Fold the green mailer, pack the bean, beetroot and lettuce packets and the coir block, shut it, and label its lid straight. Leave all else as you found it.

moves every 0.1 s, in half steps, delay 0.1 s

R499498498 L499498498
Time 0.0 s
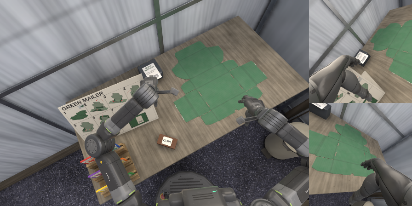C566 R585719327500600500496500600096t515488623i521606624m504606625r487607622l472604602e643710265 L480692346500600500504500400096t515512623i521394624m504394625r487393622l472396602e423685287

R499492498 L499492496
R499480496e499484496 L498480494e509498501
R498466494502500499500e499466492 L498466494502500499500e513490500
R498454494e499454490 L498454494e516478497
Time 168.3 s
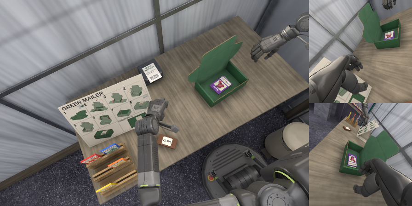C566 R615708394493600498402493482041t515519625i521575625m504575625r488576621l473578609e704665359 L486707326505599513478514403044t515482624i524423625m506424625r490459566l479461559e486656221

L415478443498472501500
L415478445498474501500
L413478446498474501500
L413478446498472501500
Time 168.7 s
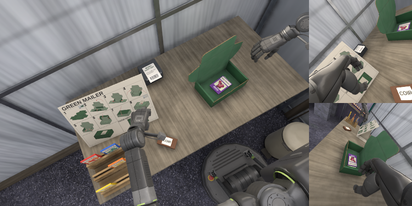C566 R615708394493600498402493482041t515519625i521575625m504575625r488576621l473578609e704665359 L467703315502599513498513401044t515482624i524423625m506424625r490459566l479461559e488657211

L415480445498472501500
L415480443499472503500
L413478446499472503500
L415480445498472501500
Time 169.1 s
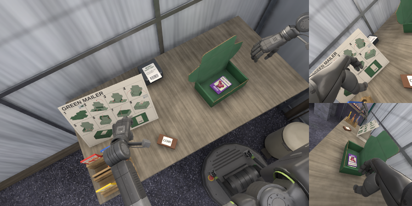C566 R615708394493600498402493482041t515519625i521575625m504575625r488576621l473578609e704665359 L449699303499599512518512402044t515482624i524423625m506424625r490459566l479461559e490657207

L418486448498472501500
L424498453498474501500
L435516460498476501500
L447530466499480503500
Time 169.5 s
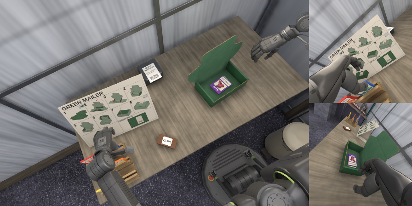C566 R615708394493600498402493482041t515519625i521575625m504575625r488576621l473578609e704665359 L431697292497599511537511408044t515482624i524423625m506424625r490459566l479461559e490657206

L471524480499488503500
hold
hold
hold
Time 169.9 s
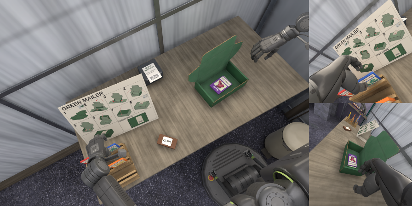C566 R615708394493600498402493482041t515519625i521575625m504575625r488576621l473578609e704665359 L424702288496599510545511412044t515482624i524423625m506424625r490459566l479461559e490657206

L502496499
L502500499t500498500i500502500m500503500
L502514499t500496500i500504500m500505500
L499528498t500496500i500504500m500505500
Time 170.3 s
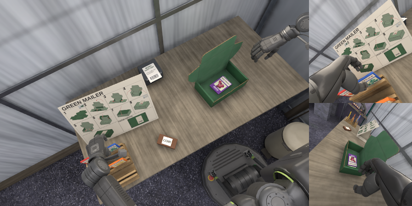C566 R615708394493600498402493482041t515519625i521575625m504575625r488576621l473578609e704665359 L424702288495599510545511412042t515482624i524424625m506425625r490459566l479461559e490657206

L499536498t500496500i500504500m500505500
L499534498t500496500i500504500m500505500
L501522497i500504500m500505500
Lt500496500i500504500m500505500
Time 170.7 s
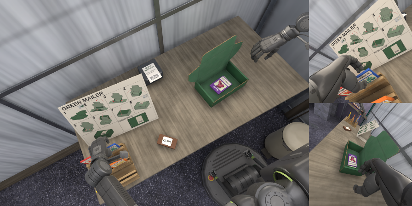C566 R615708394493600498402493482041t515519625i521575625m504575625r488576621l473578609e704665359 L423709287496599510545511411031t515477624i524430625m506432625r490459566l479461559e490657207

Lt500496500i500504500m500505500
Lt500496500i500504500m500505500
Lt500496500i500504500m500505500
Lt500496500i500504500m500505500
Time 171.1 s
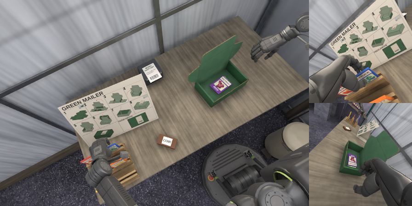C566 R615708394493600498402493482041t515519625i521575625m504575625r488576621l473578609e704665359 L423710287495599510545511412021t515473624i524435625m506438625r490459566l479461559e490658207

Lt500496500i500504500m500505500
Lt500496500i500504500m500505500
Lt500496500i500504500m500505500
Lt500496500i500504500m500505500
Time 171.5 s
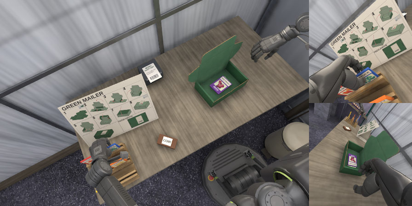C566 R615708394493600498402493482041t515519625i521575625m504575625r488576621l473578609e704665359 L423710287495599510545511412011t515468624i524439625m506444626r490459566l479461559e490658207

Lt500496500i500504500m500505500
L503492501t499500500i500504500m500501499
L502474499i500504500m500500499
L503448501500502500500i500504500
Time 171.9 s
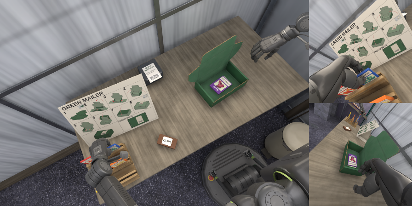C566 R615708394493600498402493482041t515519625i521575625m504575625r488576621l473578609e704665359 L423709287496599510545511411006t515467625i524444625m506446626r490459566l479461559e490658207

L503418501i500505500
L503398501t500495499i500500499m500502499
L502388499t501490497i499502498m500504498r500500498l500500498
L502392499t502485496i499503498m500506497r500500497l501500497
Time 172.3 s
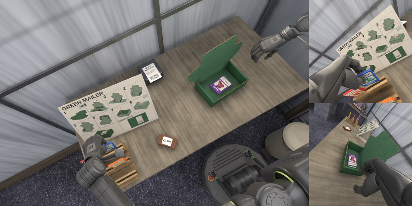C566 R615708394493600498402493482041t515519625i521575625m504575625r488576621l473578609e704665359 L423689287495599510545511411004t515466624i524447625m506446625r490459565l479461559e490656208

L502432499i499505498
L503472501t501488496m499506497r500500497l501499497
Li498506498m499507497r500500497
Ll500500498
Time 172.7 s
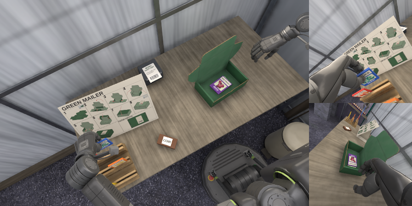C566 R615708394493600498402493482041t515519625i521575625m504575625r488576621l473578609e704665359 L423681287496599510545511411003t515464624i524446625m506446625r490459562l479460556e489655210

Lr499500497l500500498
hold
Lr500499497l500499498
L505496503
L507496502
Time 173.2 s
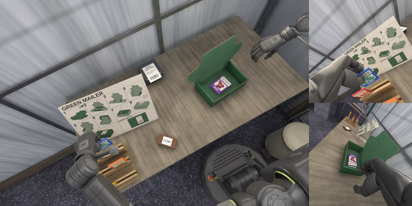C566 R615708394493600498402493482041t515519625i521575625m504575625r488576621l473578609e704665359 L423681287496599510545511411002t515464624i523446625m506447625r490459558l479460553e489655210

Lr500499499l500499499
hold
hold
L539504523504512499500r499499499l500499499
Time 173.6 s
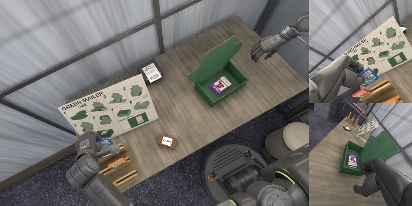C566 R615708394493600498402493482041t515519625i521575625m504575625r488576621l473578609e704665359 L423680287496599510545511411002t515464624i523446625m506447625r490458557l478459552e489655210

L577512545508526498500
L595516556510532497500
L595516556511532496500
L595516556511532496500
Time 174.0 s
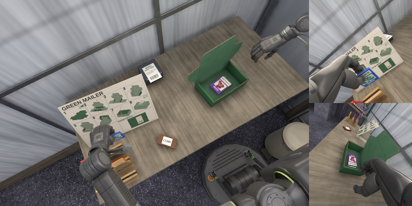C566 R615708394493600498402493482041t515519625i521575625m504575625r488576621l473578609e704665359 L438683297499599515529515405002t515464624i523446625m506447625r490457556l478458551e490656207

L593516554511532496500
L596516558511534496500
L596518558511534496500
L593516554511532496500
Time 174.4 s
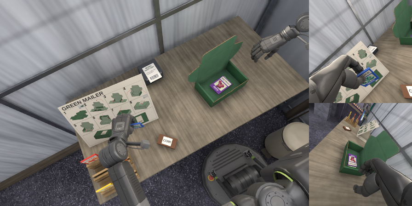C566 R615708394493600498402493482041t515519625i521575625m504575625r488576621l473578609e704665359 L460688310507597523503523403002t515464624i523446625m506447625r490457556l478458551e490656207

L591516555511532496500
L594516556511532496500
Re502500499 L594516556511532496500e488498535
L592516557511532496500t500489496
